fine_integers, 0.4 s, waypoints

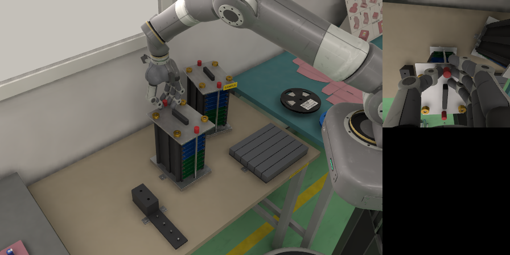R 638 -322 1029, -4 -5 -100, -68 -73 6, 14, tips 0 -19 176, 30 13 178, 0 19 179, -30 14 178. Base. Camera 419 706 1826, 9 -75 -66, -99 -13 1
63766,-32170,102860,28676,-11219,-216,1375,0,-1852,17641,3034,1303,17790,0,1853,17912,-3034,1420,17756,0,0,0

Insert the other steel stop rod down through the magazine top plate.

63740,-32140,102641,28674,-11221,-207,1568,0,-2038,17634,3034,1503,17791,0,1980,17920,-3034,1620,17756,-10,0,1
